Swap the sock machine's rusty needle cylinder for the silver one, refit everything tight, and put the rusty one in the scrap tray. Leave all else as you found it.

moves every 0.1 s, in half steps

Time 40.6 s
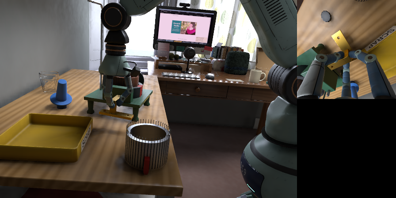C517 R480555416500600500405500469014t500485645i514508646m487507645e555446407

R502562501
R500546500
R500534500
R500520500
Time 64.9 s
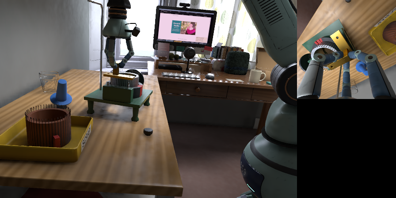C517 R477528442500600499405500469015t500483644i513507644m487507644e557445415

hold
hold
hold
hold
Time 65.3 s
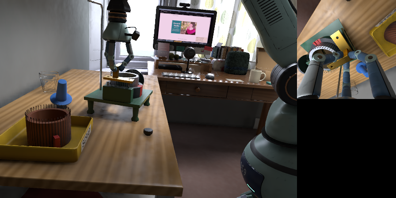C517 R477530442500600500405500469015t500483644i513507644m487507644e557445415

R499500498500504500500
R499502496502508499500
R499506496
R501508498
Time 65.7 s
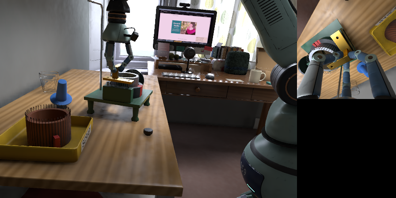C517 R477531442500600501404500472015t500483644i513507644m487507644e556445415

R502510499
R500510500
R500510500
R500510500
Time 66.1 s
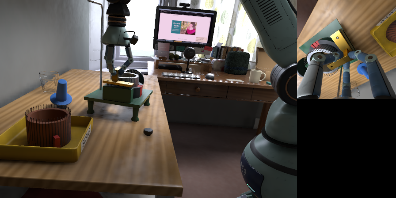C517 R477533442500600500404501472015t500483644i513507644m487507644e556446415

R500508500
R500508500
R502510499i487496493
R502508499
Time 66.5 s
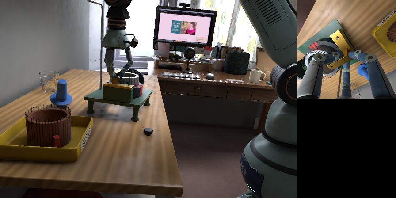C517 R477536442500600501404501472015t500483644i513507644m487507644e555446415

hold
hold
R500498500
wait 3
R500504500t500505498i492497496m509496495
R500506500t500501499i498499499m502499499
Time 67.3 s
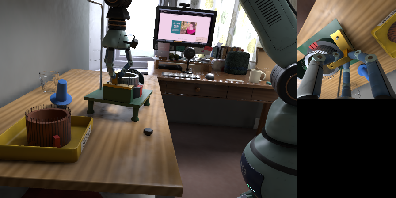C517 R477536442500600501404500472015t500483644i513507644m487507644e555446415

Rt500498500i501501500m499501500
R499500498t500497500i503502500m497502500
R500476500m498501500
R503450497i501500500
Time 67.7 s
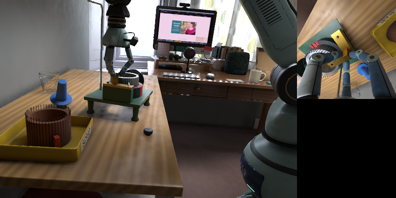C517 R477532442500600501404501472021t500479644i515509644m484509644e556446415

R513444488500504500500t500494501i506504501m493504501
R528458474500508500500t500493502i508505502m492505502
R551492451500512500500t500494502
R573526433498514501500t500496501i505503502m496503501
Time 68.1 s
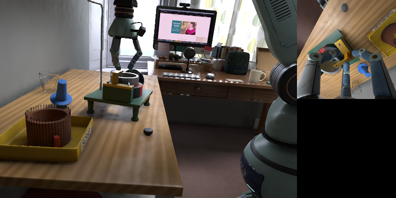C517 R485527434500600501402500479037t500473646i522513645m477513646e564440411

R582552426498514501500i503502501m497501500
R582568426500516500500i502501501m498501500
R574584430500516500500
R566592439499516498500
